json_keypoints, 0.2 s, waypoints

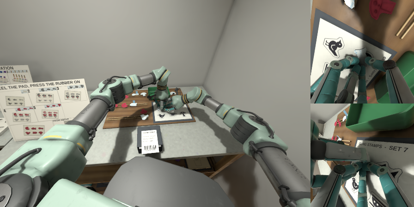R 624 113 33, 2 79 -62, 1 -62 -79, 0, tips 0 -9 146, 3 5 145, -7 5 147. L 628 137 31, 0 1 -100, 19 98 1, 17, tips 0 16 146, 14 -9 146, -13 -8 146. Base. Camera 108 24 538, 71 21 -67, 28 -96 0
{"right": {"points": [622.1, 18.6, 106.8, 624.2, 119.2, 40.6, 624.3, 106.9, 24.9], "thumb": [0.0, -8.8, 145.8], "index": [3.5, 5.2, 145.3], "middle": [-6.7, 5.0, 147.1]}, "left": {"points": [627.5, 136.0, 151.4, 631.6, 154.7, 31.5, 624.5, 118.8, 31.2], "thumb": [0.0, 16.5, 145.8], "index": [13.9, -9.4, 145.7], "middle": [-13.4, -8.3, 145.8]}, "base": [0.0, 0.0, 0.000]}

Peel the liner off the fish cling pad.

{"right": {"points": [621.7, 18.7, 113.6, 623.9, 127.5, 58.2, 624.2, 100.4, 23.0], "thumb": [0.0, 12.7, 132.0], "index": [-20.6, -11.6, 123.3], "middle": [21.6, -11.9, 122.5]}, "left": {"points": [626.6, 135.9, 148.6, 629.2, 146.7, 28.7, 625.0, 125.4, 28.6], "thumb": [0.0, 3.3, 139.3], "index": [-1.6, 0.5, 135.9], "middle": [1.6, 0.6, 136.5]}, "base": [0.0, 0.1, 0.000]}
